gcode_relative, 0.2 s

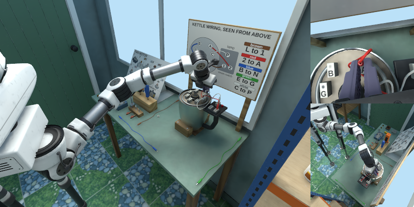R 935 220 247, 42 25 -87, 50 -86 -1, 7. Base. Camera 503 -428 726, 19 78 -60, 96 -27 -5

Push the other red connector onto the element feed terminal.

G91 G1 X0.0 Y0.1 Z-4.9 A0.0 B0.0 C0.0 S0.4
